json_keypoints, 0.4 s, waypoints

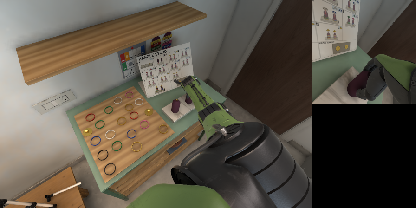R 475 -603 96, 0 0 -100, 23 -97 0, 43, tips 15 19 124, 22 76 126, 4 76 125, -13 71 121. Base. Head -37 53. Camera 109 -43 827, 48 -36 -80, -60 -80 0
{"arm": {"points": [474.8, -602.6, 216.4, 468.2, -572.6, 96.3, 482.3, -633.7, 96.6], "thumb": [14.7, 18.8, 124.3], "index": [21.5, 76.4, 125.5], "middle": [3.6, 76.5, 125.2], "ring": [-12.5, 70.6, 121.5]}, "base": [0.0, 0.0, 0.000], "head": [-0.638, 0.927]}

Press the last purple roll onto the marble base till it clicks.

{"arm": {"points": [474.0, -604.0, 224.8, 470.0, -580.9, 104.7, 478.7, -628.0, 105.0], "thumb": [19.1, 56.5, 111.3], "index": [20.3, 52.9, 119.5], "middle": [4.5, 63.0, 122.0]}, "base": [0.1, 0.0, 0.001]}
